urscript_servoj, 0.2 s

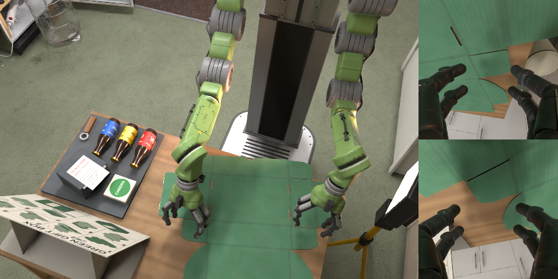R joints -7 27 26 47 155 89 78, 719 -118 827, 41 7 -91, 11 99 12, 79, tips 18 -48 147, 18 48 147, -18 48 147, -18 -48 147. L joints 9 -2 37 77 47 -111 -61, 587 232 827, 37 -14 -92, 3 99 -14, 63, tips 18 40 147, 18 -40 147, -18 -40 147, -18 40 147. Torso joints 681. Base. Camera 1094 104 1910, -52 -20 -83, -35 94 -1
servoj([-0.1154, 0.4671, 0.4495, 0.8211, 2.7020, 1.5621, 1.3647]) # right
rq_move(95) # right
set_thumb([0.018, -0.048, 0.147]) # right
set_index([0.018, 0.048, 0.147]) # right
set_middle([-0.018, 0.048, 0.147]) # right
set_ring([-0.018, -0.048, 0.147]) # right
servoj([0.1633, -0.0360, 0.6415, 1.3395, 0.8201, -1.9292, -1.0717]) # left
rq_move(127) # left
set_thumb([0.018, 0.040, 0.147]) # left
set_index([0.018, -0.040, 0.147]) # left
set_middle([-0.018, -0.040, 0.147]) # left
set_ring([-0.018, 0.040, 0.147]) # left
set_torso([0.681])
set_base([0.000, 0.000, 0.0000])

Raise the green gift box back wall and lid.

servoj([-0.1151, 0.4708, 0.4462, 0.8178, 2.7036, 1.5584, 1.3657]) # right
rq_move(94) # right
servoj([0.1642, -0.0342, 0.6395, 1.3373, 0.8194, -1.9267, -1.0738]) # left
rq_move(126) # left
set_base([0.000, 0.000, -0.0001])
